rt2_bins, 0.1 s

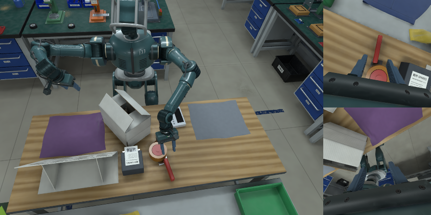R 380 -311 369, -31 20 -93, -30 -95 -10, 60. L 669 180 165, 44 11 -89, 23 -97 0, 50. Base. Camera 1149 46 1167, -61 10 -79, 9 99 5

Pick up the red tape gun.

0 128 128 128 128 128 128 117 131 128 118 128 128 128 138 128 128 128
